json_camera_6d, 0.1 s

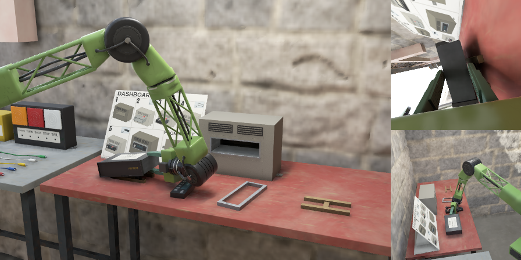R -160 115 1520, -72 -4 69, 10 98 16, 51. Base. Camera 550, -1 -97 -25
{"arm": {"position": [-0.160, 0.115, 1.520], "rotation": [0.685, -0.188, 0.704, 0.103, 0.981, 0.162], "gripper": 0.051}, "base": [0.000, 0.000, 0.000]}

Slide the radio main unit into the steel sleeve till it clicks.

{"arm": {"position": [-0.159, 0.112, 1.520], "rotation": [0.685, -0.182, 0.705, 0.094, 0.982, 0.162], "gripper": 0.042}, "base": [0.000, 0.000, 0.000]}
